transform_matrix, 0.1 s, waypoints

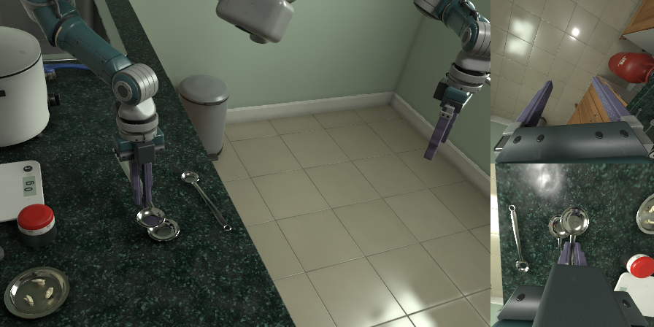R 292 -295 85, 14 1 -99, 11 -99 0, 7. L 390 297 189, 6 -1 -100, 52 -85 4, 80. Camera 932 -430 720, -68 37 -63, 37 92 13
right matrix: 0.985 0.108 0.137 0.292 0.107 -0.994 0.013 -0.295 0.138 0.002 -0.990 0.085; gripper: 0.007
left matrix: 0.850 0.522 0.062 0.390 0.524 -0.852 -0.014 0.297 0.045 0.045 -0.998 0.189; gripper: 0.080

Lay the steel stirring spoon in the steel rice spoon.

right matrix: 0.986 0.099 0.137 0.278 0.098 -0.995 0.012 -0.275 0.137 0.002 -0.991 0.056; gripper: 0.000
left matrix: 0.850 0.522 0.062 0.390 0.524 -0.852 -0.014 0.297 0.045 0.044 -0.998 0.189
